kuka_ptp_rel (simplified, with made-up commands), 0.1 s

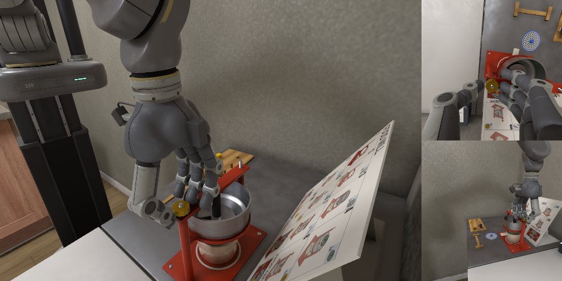R joints 13 53 28 83 -40 59 -98, 689 74 191, -2 7 -100, -22 97 7, 34, tips 0 -29 176, 30 27 178, 0 28 178, -30 27 178. Torso joints 898. Base. Camera 943 -73 426, -69 59 -41, 67 74 -5

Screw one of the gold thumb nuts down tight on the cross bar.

PTP_REL {A1 0.05, A2 0.03, A3 0.01, A4 -0.05, A5 0.02, A6 0.02, A7 -0.08}
GRIP(32.9)
SET_thumb({thumb_x 0.0, thumb_y 1.2, thumb_z 0.1})
SET_index({index_x 0.0, index_y -1.1, index_z 0.1})
SET_ring({ring_x 0.0, ring_y -1.6, ring_z 0.1})
